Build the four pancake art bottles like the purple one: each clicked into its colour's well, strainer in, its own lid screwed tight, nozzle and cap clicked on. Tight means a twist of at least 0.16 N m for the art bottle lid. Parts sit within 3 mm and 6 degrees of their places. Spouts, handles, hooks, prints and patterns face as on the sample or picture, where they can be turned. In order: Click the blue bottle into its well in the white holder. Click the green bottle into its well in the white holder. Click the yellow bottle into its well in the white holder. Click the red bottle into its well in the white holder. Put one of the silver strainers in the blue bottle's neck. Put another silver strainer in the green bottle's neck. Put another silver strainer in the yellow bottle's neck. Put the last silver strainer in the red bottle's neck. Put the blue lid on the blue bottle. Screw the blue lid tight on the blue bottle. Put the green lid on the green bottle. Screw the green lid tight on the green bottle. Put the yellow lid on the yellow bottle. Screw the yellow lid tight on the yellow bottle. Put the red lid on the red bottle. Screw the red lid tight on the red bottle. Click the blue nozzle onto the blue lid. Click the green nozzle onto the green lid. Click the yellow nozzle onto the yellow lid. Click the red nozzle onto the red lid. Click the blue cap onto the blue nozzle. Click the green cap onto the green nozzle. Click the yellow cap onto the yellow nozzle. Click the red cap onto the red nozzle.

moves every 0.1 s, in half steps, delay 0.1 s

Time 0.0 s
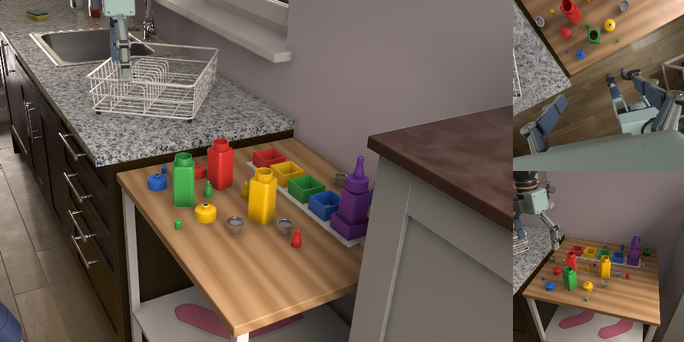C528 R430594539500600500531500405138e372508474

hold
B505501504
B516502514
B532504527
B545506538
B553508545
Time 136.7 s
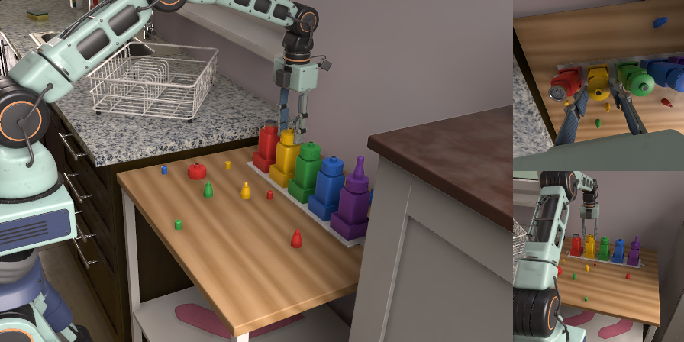C528 R525641576500600501555501417046e453549531

R500502500500610500500
R500502500500610500500
R500502500500610500500
R500502500500610500500
R500502500500608500500
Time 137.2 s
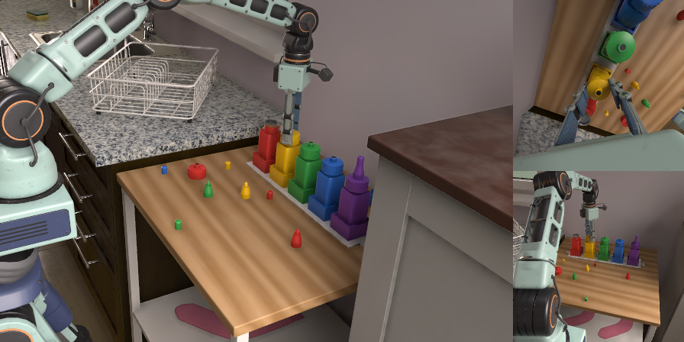C528 R525641576500600500449500414046e449551536

R500502500500606500494
R500502500500588500500
R500502500500566500500
R500500500500552500500
R500500500500546500500
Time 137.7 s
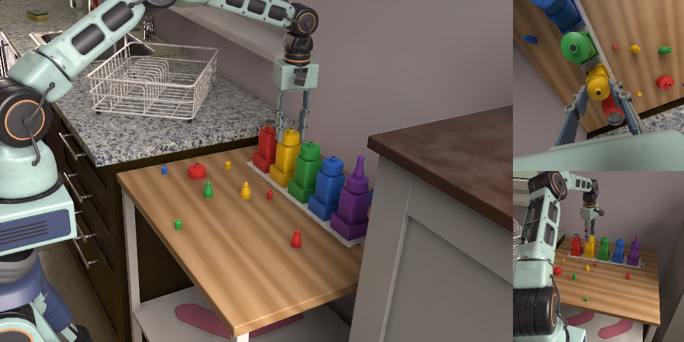C528 R525641576500600500404500473046e448552539

R500500500500536500500
R500500498500526500500
hold
hold
hold
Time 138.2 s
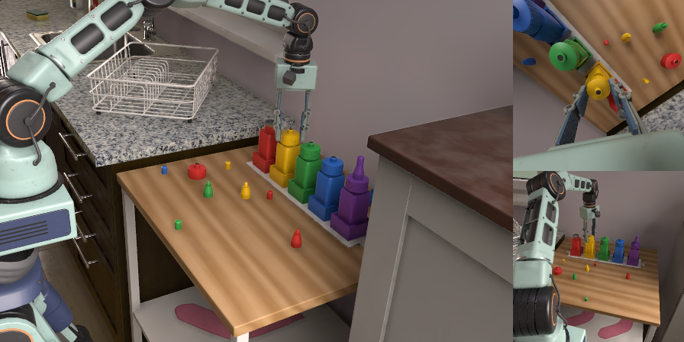C528 R525641576500600501400500498046e447552540

R500500498498512500500
R500500498498522500500
R500500500500522500500
R500500502500518500500
hold
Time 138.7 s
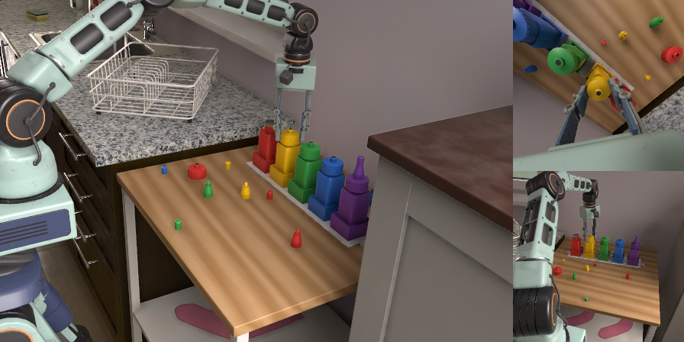C528 R525641575500600500401500510046e447553540

hold
hold
R500500502500512500500
R500500502500520500500
R502500502500520500500
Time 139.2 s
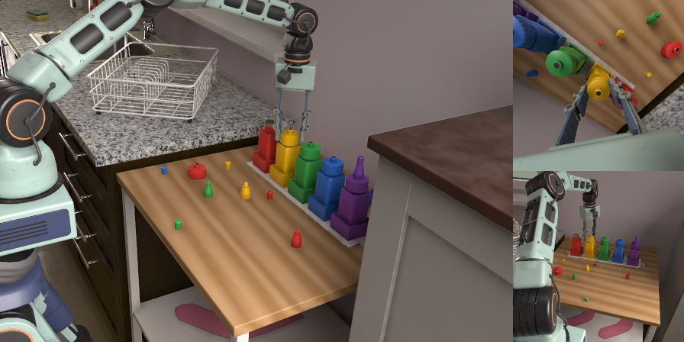C528 R525641576500600499402500518046e447553541

R500500500500516500500
hold
R500500498500506500504
hold
hold
